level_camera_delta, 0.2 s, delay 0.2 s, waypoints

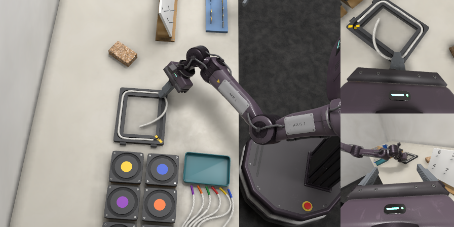R 261 1246 1084, -53 15 -83, -82 17 55, 110. L 19 1437 781, -58 75 -32, -49 0 87, 0. Camera 1467, 3 90 44, 100 -3 0

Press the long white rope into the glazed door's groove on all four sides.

R499500500 L505490500499510503501
